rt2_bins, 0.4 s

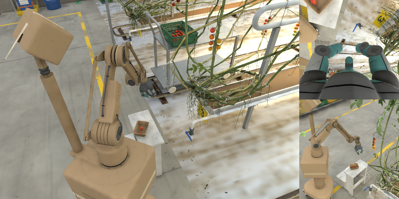R 604 64 877, 15 -31 -94, 61 -72 33, 37, tips 0 -29 120, 25 14 120, -25 14 120. Camera -491 -525 1874, 67 37 -65, 44 -90 -6

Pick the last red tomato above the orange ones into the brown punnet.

0 141 96 196 123 104 81 184 128 128 128 128 128 128 128 128 128
